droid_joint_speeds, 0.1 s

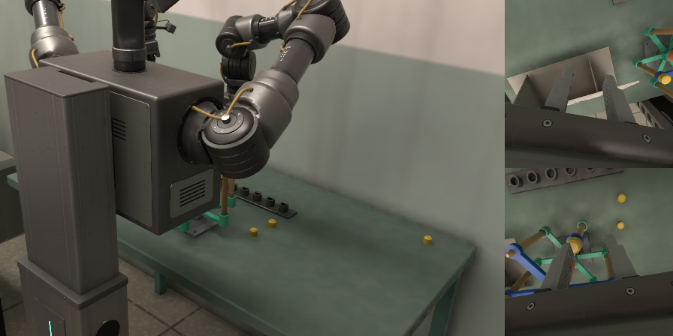R joints 121 -3 -103 109 -69 16 19, 441 21 256, 16 1 -99, 6 -100 0, 42. L joints 148 54 -127 121 -76 28 -58, 440 372 348, 15 -9 -98, -50 -87 0, 38. Torso joints 715. Base. Camera -628 -824 766, 73 55 -40, 62 -78 6

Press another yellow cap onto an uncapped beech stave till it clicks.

[-0.10, 0.23, -0.33, -0.01, 0.18, 0.05, -0.99, 0.62, 0.02, 0.02, 0.00, 0.01, -0.01, 0.00, -0.01, 0.66, -0.001, 0.000, 0.000, 0.00]
